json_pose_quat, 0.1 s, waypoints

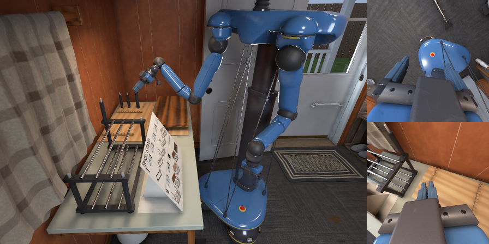R 492 -499 1078, 79 -5 -62, -6 -100 1, 7. L 232 231 713, 0 0 -100, 10 -100 0, 94. Base. Camera 995 657 1549, -52 -69 -50, -79 61 -1
{"right": {"position": [0.492, -0.499, 1.078], "rotation": [0.016, 0.899, -0.027, 0.438], "gripper": 0.007}, "left": {"position": [0.232, 0.231, 0.713], "rotation": [0.001, -0.999, -0.049, 0.001], "gripper": 0.094}, "base": [0.000, 0.000, 0.000]}

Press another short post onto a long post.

{"right": {"position": [0.523, -0.410, 1.118], "rotation": [0.002, 0.898, -0.004, 0.441], "gripper": 0.000}, "left": {"rotation": [0.001, -0.999, -0.050, 0.004]}, "base": [0.000, 0.000, -0.001]}
